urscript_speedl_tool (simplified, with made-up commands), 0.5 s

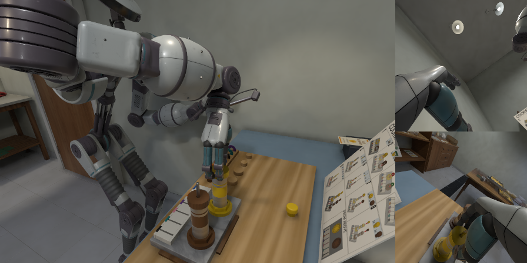R 42 357 545, 1 100 0, -39 0 -92, 45, tips 21 24 153, 34 89 155, 9 89 154. L 144 295 1070, 87 2 -49, 3 100 8, 119, tips 21 14 152, 30 -130 154, 6 -130 154. Base. Camera 543, -2 40 92, 100 5 0

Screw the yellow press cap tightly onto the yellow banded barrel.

right: speedl(in_tool([-0.001, 0.000, 0.001, 0.00, 0.00, 0.04]), a=5)
right: rq_move(191)
right: set_thumb([0.000, 0.000, 0.000])
right: set_index([0.000, 0.000, 0.000])
right: set_middle([0.000, 0.000, 0.000])
left: speedl(in_tool([0.000, 0.000, 0.000, 0.00, 0.00, 0.00]), a=5)
left: rq_move(0)
left: set_thumb([0.000, 0.000, 0.000])
left: set_index([0.000, 0.000, 0.000])
left: set_middle([0.000, 0.000, 0.000])
set_base([0.000, 0.000, 0.000])
